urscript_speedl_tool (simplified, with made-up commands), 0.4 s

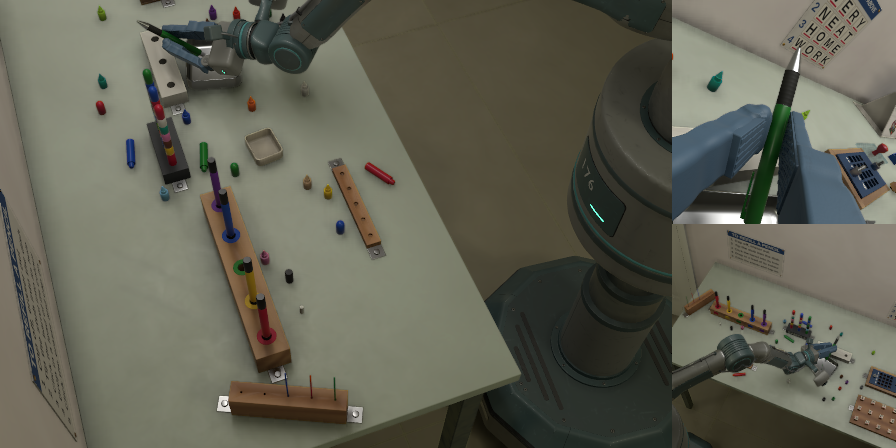R -302 1125 1153, -91 23 33, 23 -38 90, 12. Base. Camera 1217, -1 83 55, 100 1 0

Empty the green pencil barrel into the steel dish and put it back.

speedl(in_tool([0.023, 0.002, -0.012, 0.11, 0.03, -0.43]), a=5)
rq_move(255)
set_base([0.000, 0.000, 0.000])
